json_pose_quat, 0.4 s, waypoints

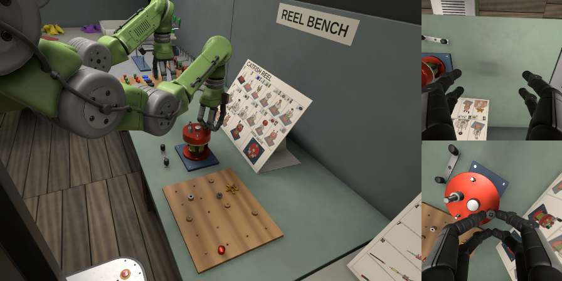R 531 131 130, 0 0 -100, 86 51 0, 14, tips 18 -16 146, 18 14 146, -18 7 144, -18 -7 144. L 446 401 203, 0 0 -100, -1 100 0, 108, tips 18 62 147, 18 -62 146, -18 -62 147, -18 62 147. Base. Camera 191 -527 588, 38 73 -57, 90 -42 6
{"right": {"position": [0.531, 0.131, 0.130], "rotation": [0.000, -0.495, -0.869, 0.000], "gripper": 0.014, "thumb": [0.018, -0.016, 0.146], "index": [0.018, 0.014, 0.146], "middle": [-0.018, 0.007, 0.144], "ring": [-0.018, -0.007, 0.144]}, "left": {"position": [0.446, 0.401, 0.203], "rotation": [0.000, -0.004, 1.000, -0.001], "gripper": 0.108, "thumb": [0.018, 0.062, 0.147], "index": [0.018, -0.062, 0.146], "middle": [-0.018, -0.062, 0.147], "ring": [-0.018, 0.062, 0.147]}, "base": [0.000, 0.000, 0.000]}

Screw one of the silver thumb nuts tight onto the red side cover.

{"right": {"position": [0.539, 0.145, 0.130], "rotation": [0.001, -0.056, -0.998, 0.002], "gripper": 0.018, "thumb": [0.018, -0.017, 0.146], "index": [0.018, 0.016, 0.146], "middle": [-0.018, 0.009, 0.144], "ring": [-0.018, -0.009, 0.144]}, "left": {"position": [0.446, 0.400, 0.203], "rotation": [0.001, -0.001, 1.000, 0.001], "thumb": [0.019, 0.063, 0.146], "index": [0.018, -0.062, 0.147]}}
